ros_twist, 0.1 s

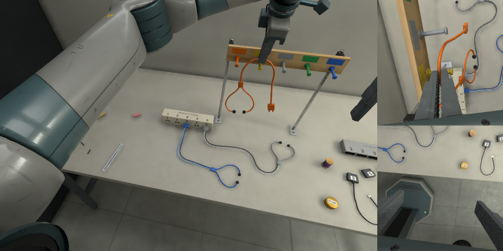R 484 -296 508, 0 0 -100, 0 -100 0, 128. L 763 -54 426, 25 2 -97, -97 -5 -25, 5. Camera 132 17 809, 61 17 -78, 27 -96 0

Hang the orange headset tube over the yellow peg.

right_twist: {linear: {x: -0.004, y: 0.002, z: 0.002}, angular: {x: 0.00, y: 0.00, z: 0.00}}
right_gripper: {position: 0.128}
left_twist: {linear: {x: 0.003, y: -0.003, z: -0.017}, angular: {x: 0.00, y: 0.00, z: 0.00}}
left_gripper: {position: 0.000}
